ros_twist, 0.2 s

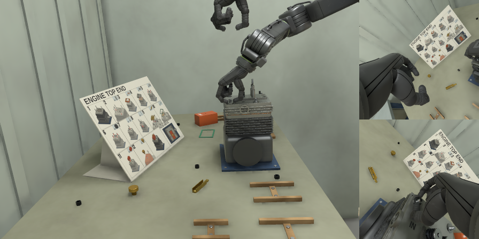R 513 99 946, 0 1 -100, 94 34 0, 7, tips 14 24 91, 15 51 92, 5 37 54, -9 35 49, -18 34 45. L 453 271 1168, 0 0 -100, -100 0 0, 14, tips 14 -21 91, 14 -58 91, 5 -37 63, -8 -33 56, -18 -33 50. Base. Camera 226 1039 1184, 43 -86 -27, -90 -42 -8

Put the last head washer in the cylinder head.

right_twist: {linear: {x: 0.000, y: 0.000, z: 0.000}, angular: {x: 0.00, y: 0.00, z: 0.00}}
right_gripper: {position: 0.009}
right_thumb: {thumb_x: -0.003, thumb_y: -0.012, thumb_z: 0.002}
right_index: {index_x: -0.001, index_y: 0.015, index_z: -0.001}
right_middle: {middle_x: 0.000, middle_y: 0.000, middle_z: 0.000}
right_ring: {ring_x: 0.000, ring_y: 0.000, ring_z: 0.000}
right_little: {little_x: 0.000, little_y: 0.000, little_z: 0.000}
left_twist: {linear: {x: 0.000, y: 0.000, z: 0.000}, angular: {x: 0.00, y: 0.00, z: 0.00}}
left_gripper: {position: 0.014}
left_thumb: {thumb_x: 0.000, thumb_y: 0.000, thumb_z: 0.000}
left_index: {index_x: 0.000, index_y: 0.000, index_z: 0.000}
left_middle: {middle_x: 0.000, middle_y: 0.000, middle_z: 0.000}
left_ring: {ring_x: 0.000, ring_y: 0.000, ring_z: 0.000}
left_little: {little_x: 0.000, little_y: 0.000, little_z: 0.000}
cmd_vel: {linear: {x: 0.000, y: 0.000}, angular: {z: 0.00}}
